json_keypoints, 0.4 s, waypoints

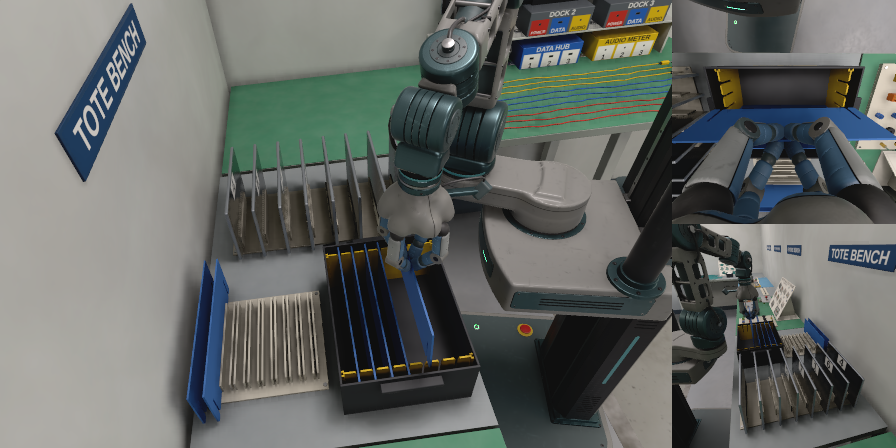R 326 209 216, 3 1 -100, 52 85 2, 5, tips 0 -11 157, 12 0 157, 0 12 157, -12 0 157. Base. Camera 346 710 795, 13 -70 -70, -99 -12 -7
{"arm": {"points": [321.7, 208.1, 335.6, 319.4, 198.5, 215.4, 332.2, 219.5, 216.0], "thumb": [0.0, -11.4, 156.9], "index": [12.0, 0.0, 156.6], "middle": [0.0, 12.1, 157.4], "ring": [-12.4, 0.0, 156.9]}, "base": [0.0, 0.0, 0.000]}

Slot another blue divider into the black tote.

{"arm": {"points": [317.0, 205.9, 288.1, 319.6, 200.3, 167.8, 330.2, 217.2, 168.9], "thumb": [0.0, -1.8, 151.7], "index": [-1.5, 0.0, 149.0], "middle": [0.0, -3.0, 149.0], "ring": [2.4, 0.0, 148.7]}}
